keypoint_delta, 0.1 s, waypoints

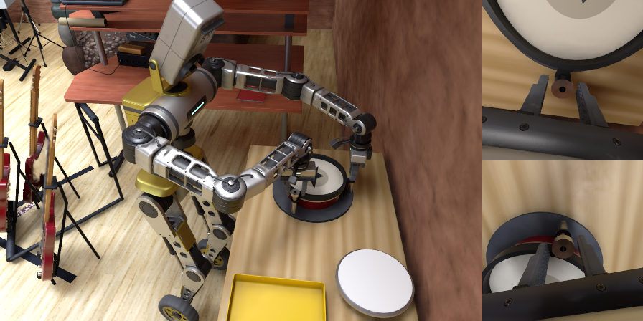R 154 946 913, 0 100 0, -100 0 7, 40. L 367 947 1003, -1 100 -1, 20 1 98, 40. Base. Camera 1060, -2 66 75, 100 3 0

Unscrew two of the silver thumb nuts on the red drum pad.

R500500500496501485502501516 L500499499515501496485501506 B500500500
